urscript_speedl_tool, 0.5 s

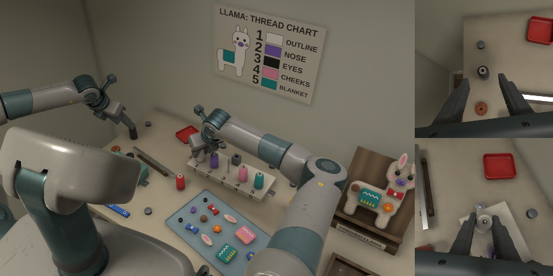R -34 863 919, -23 86 45, 89 0 45, 30. L -317 818 1033, 24 87 44, 88 0 -48, 57. Base. Camera 921, -1 65 76, 100 1 0

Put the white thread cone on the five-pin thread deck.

speedl(in_tool([0.000, 0.000, 0.001, 0.00, 0.00, 0.00]), a=5) # right
rq_move(169) # right
speedl(in_tool([0.000, 0.000, 0.000, 0.00, 0.00, 0.00]), a=5) # left
rq_move(142) # left
set_base([0.000, 0.000, 0.000])
